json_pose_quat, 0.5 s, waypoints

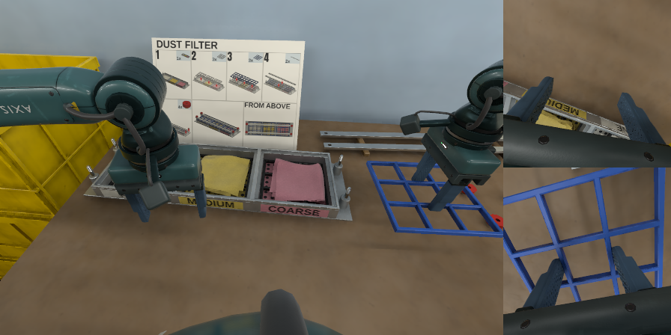R 456 -296 113, -1 0 -100, 100 3 -1, 62. L 346 161 134, 0 1 -100, -20 98 1, 83. Base. Head 6 43. Camera 112 8 464, 73 7 -68, 10 -100 0
{"right": {"position": [0.456, -0.296, 0.113], "rotation": [0.003, -0.696, -0.718, 0.003], "gripper": 0.062}, "left": {"position": [0.346, 0.161, 0.134], "rotation": [0.001, -0.099, 0.995, 0.005], "gripper": 0.083}, "base": [0.000, 0.000, 0.000], "head": [0.099, 0.751]}

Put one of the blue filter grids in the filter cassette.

{"right": {"position": [0.520, -0.111, 0.113], "rotation": [0.002, -0.712, -0.702, 0.001], "gripper": 0.050}}
